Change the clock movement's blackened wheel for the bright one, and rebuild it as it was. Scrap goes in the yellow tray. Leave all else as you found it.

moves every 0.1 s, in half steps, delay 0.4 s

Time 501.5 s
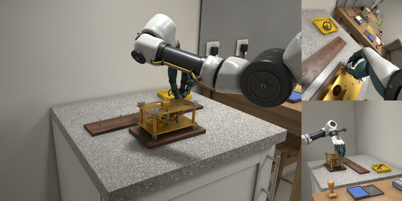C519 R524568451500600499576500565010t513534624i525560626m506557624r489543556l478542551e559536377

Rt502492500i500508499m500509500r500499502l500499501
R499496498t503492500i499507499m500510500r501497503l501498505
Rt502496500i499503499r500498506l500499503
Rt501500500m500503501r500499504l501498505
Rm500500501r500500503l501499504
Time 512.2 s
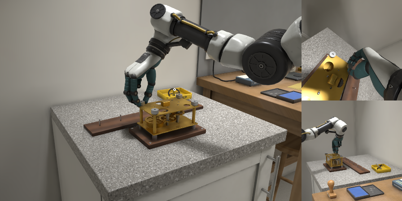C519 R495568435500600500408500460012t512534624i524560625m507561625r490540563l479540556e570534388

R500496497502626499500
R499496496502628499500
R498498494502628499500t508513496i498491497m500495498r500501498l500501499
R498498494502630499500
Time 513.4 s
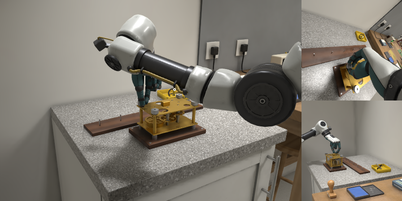C519 R495568434499600500541500591011t512534624i524560625m506557624r490542556l478542551e545533363

Rt500513496i499493498
Rt496511496m500491496
hold
Rt496508497i499496498m500493497
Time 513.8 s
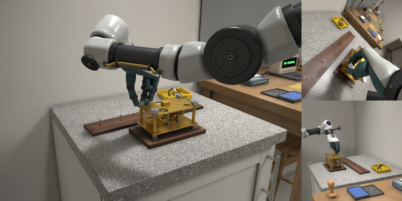C519 R494568435500600501579500561010t520535624i523559625m506560625r490542556l478542551e536520368

Rt499503499i499499499m500498499
R504494492t500499500i500501500m500501500
Rt500497500i500503500m500503500
R502496493t500495500i500504500m500505500
Rt496493500i500507500m500507500r500500503l501498504
Rt494493500i500508500m500505500r500499504l500499503
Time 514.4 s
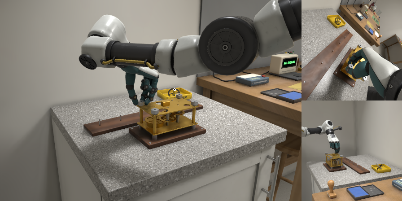C519 R494568435500600501580499559011t522535624i524559625m506561625r490542556l478542551e536519368

Rt494496500i500505500m500502500r500498507l501498506
Ri500501500r500499504l500499503
Rr500500504l500500503
Rr500500502l500500502
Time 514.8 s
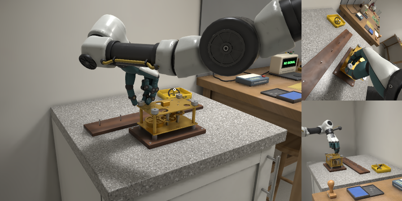C519 R494568434501600500580499560023t520528624i524565625m506567625r490542558l478541553e536519367

Rr500500502
Rr500500502
Rr500500502l501500501
Rr500499501
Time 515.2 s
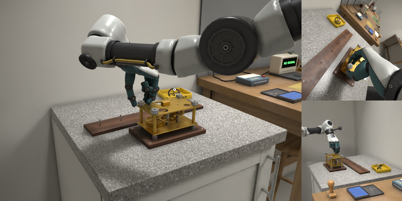C519 R494568434501600500580499560028t516525624i524568625m506568625r490541564l478540558e536519367

hold
R503496498
R505496496
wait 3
R500472497t499498500i500502500m500502500
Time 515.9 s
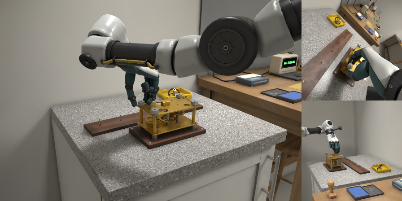C519 R495568434501600500580499560028t516525624i524568625m506568625r490540566l479540559e537520367

R499448496500498500500
R503432488502480499500
R509436478503458498500t500497500i500503500m500503500
R516450471506440495500t500485500i500515500m500515500
R519462466508430494500t500480500i500520500m500520500
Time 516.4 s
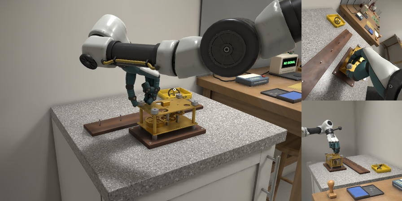C519 R495566434501600500580499560030t515525624i524569625m506569625r490540566l479540559e537520367

R520474463510424493500t500483500
R521476462511420494500t500491500i500508500m500508500
R520478463510418497500
R521476465510420497500
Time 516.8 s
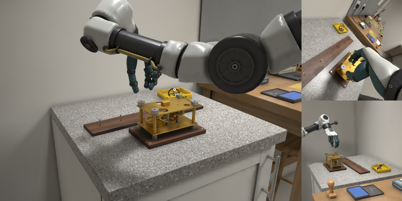C519 R496555431502600503560497580048t515516624i524579625m506579625r490540566l479540559e543532360

R521476465512420499500
R521476462511420502500
R523478463510422503500
R521478465510420503500
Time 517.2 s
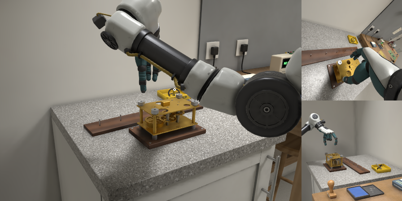C519 R500551425501599511512489599073t515503624i524591625m506590625r490540566l479540559e553545351

R521478467509420506500
R521478467508422507500
R522478469508426507500
R519480471506434505500
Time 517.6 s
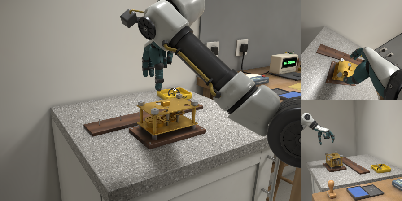C519 R504547418493598516462483591073t515503624i524591625m506590625r490540566l479540559e566553347

R512484479504454505500
R506492488500478503500
hold
R498498497
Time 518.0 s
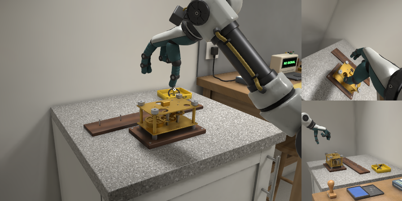C519 R507544413481597515424476560073t515503624i524591625m506590625r490540566l479540559e584556358

hold
hold
hold
hold
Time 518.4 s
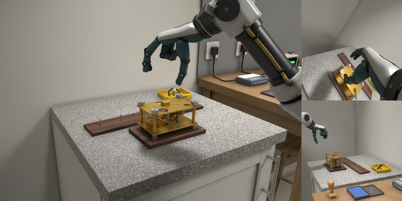C519 R509542411477597513416474548073t515503624i524591625m506590625r490540566l479540559e590556363

hold
hold
hold
hold
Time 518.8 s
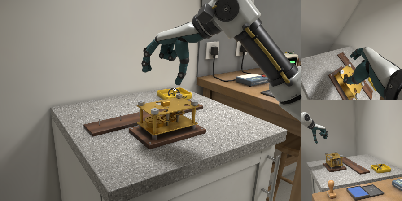C519 R508542411477597513416474548073t515503624i524591625m506590625r490540566l479540559e590556363

hold
hold
hold
hold
